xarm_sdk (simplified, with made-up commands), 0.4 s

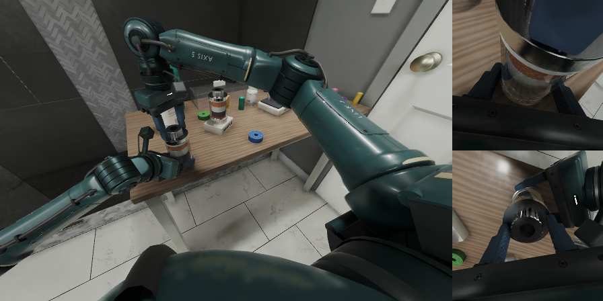R 493 -32 130, 0 -1 -100, -57 82 -1, 55. L 491 -30 18, 60 -58 -55, -69 -72 1, 72. Base. Head -23 42. Camera 107 -32 371, 69 -29 -67, -38 -92 0
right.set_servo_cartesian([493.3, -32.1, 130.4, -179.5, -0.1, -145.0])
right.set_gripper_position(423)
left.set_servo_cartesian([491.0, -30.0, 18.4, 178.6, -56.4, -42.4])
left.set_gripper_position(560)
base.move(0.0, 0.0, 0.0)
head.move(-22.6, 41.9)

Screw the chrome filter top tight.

right.set_servo_cartesian([493.4, -31.6, 130.2, -179.5, -0.1, -154.5])
right.set_gripper_position(292)
left.set_servo_cartesian([491.0, -29.8, 18.8, 178.4, -56.7, -42.2])
left.set_gripper_position(485)
base.move(0.0, -0.1, 0.0)
